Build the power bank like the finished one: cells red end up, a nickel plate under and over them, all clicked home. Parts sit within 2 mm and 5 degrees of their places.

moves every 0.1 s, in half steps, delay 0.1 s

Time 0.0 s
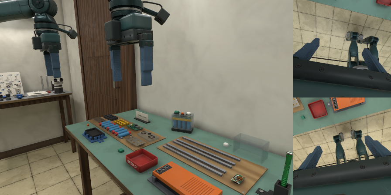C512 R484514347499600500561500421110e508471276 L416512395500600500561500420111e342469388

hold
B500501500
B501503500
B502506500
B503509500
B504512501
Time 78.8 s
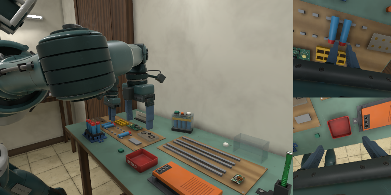C512 R486552384500600500563500422099e472502310 L442581480494600495437500577021e383492506

L498526499e506514499
L498520499e503510500
L500510500e504504498
hold
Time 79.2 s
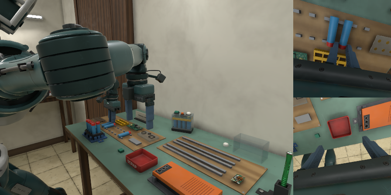C512 R486552384500600500563500422099e472502310 L442585480493600495436500577021e384494506

hold
hold
L500500500500500500488
hold
hold
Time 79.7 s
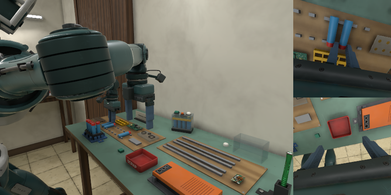C512 R486552384500600500563500422099e472502310 L442585480493600495436500577018e384494506

hold
L500490500
L500472500
L502462501497506495500
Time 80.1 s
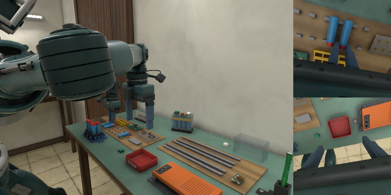C512 R486552384500600500563500422099e472502310 L442584480493600495436500577017e384494506

L500468500491516485500
L498476499488524477500
L500478497487526474500
L499480494486526476500
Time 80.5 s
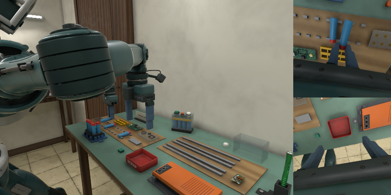C512 R486552384500600500563500422099e472502310 L442577480504599489448512584017e378491510

L498482493486528476500
L496482492487528474500
L496484489487526474500
L496486486486526476500
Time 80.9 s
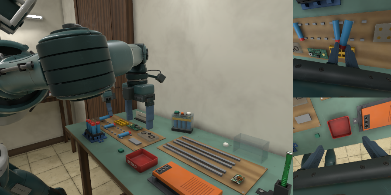C512 R486552384500600500563500422099e472502310 L441573478519595477469528591017e367493516

L494488485486526476500
L494490485486526476500
L494490482486526476500
L494492482486526476500
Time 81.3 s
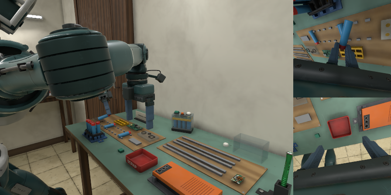C512 R486552384500600500563500422099e472502310 L440571475530588462493541591017e358499520

L492494481486526476500
L494494482484526475500
L494494482487526474500
L494494482487526474500
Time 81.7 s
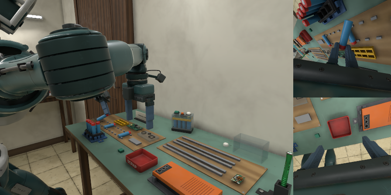C512 R486552384500600500563500422099e472502310 L439569471536577447519549585017e351507522

L494494479487528474500
L495494481486528476500
L494492482486526476500
L494492482486526476500
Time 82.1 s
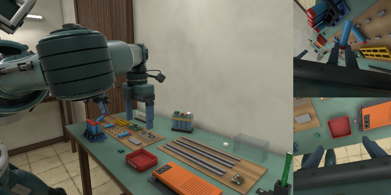C512 R486552384500600500563500422099e472502310 L438567467537564433544551573017e346516523

L494494479487528474500
L494494479487528474500
L495494481486526476500
L495494481486526476500
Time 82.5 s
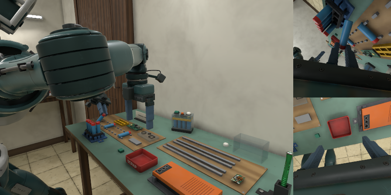C512 R486552384500600500563500422099e472502310 L436566463533550420567547557017e345524521

L494494479484526475500
L494492479484526475500
L494492479487526474500
L495494481487528474500
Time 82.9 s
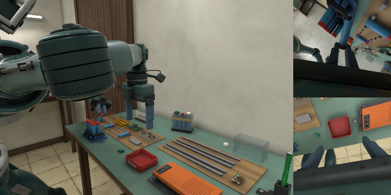C512 R486552384500600500563500422099e472502310 L435564459525535410584539538017e348532519

L495494481486528476500
L495492481486526476500
L494492479486526476500e530518485
L494494479486526476500
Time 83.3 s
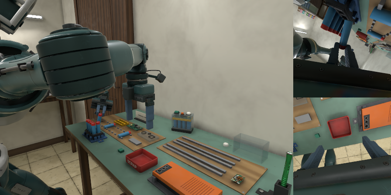C512 R486552384500600500563500422099e472502310 L434562455511522403596524517017e353538516

L494494479487526474500
L494492479487526474500
L495492481486526476500
L496494486489520481500
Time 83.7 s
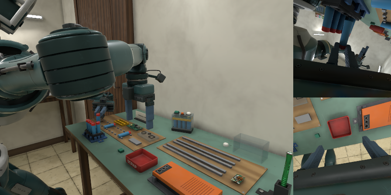C512 R486552384500600500563500422099e472502310 L433561451495512401600507496017e360542512

L498498493495510491500
hold
hold
hold
L496504479
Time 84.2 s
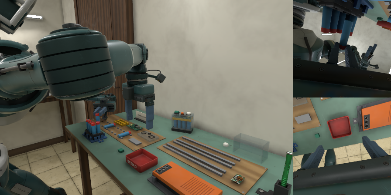C512 R486552384500600500563500422099e472502310 L432560449489508401599500489017e364544510

L494510462
L495512468
L498510486
L501512496
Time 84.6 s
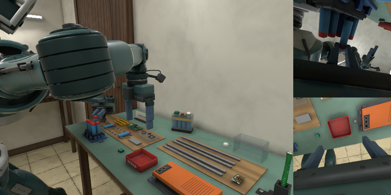C512 R486552384500600500563500422099e472502310 L432562444489508401599500489017e364545509

L501518498
L500520500
L499518502
L497512500
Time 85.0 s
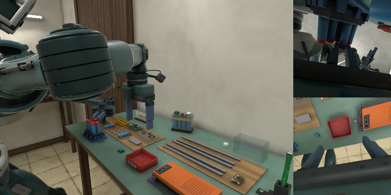C512 R486552384500600500563500422099e472502310 L432565444489508401599500489017e364547508

L498506499
hold
L500502500
hold
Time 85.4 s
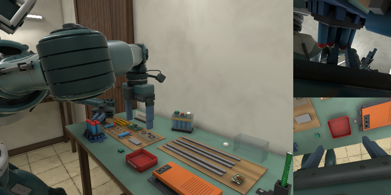C512 R486552384500600500563500422099e472502310 L432567444489508401599500489017e364548508

hold
L500498500500500500510
L500498500500500500504
L500496500
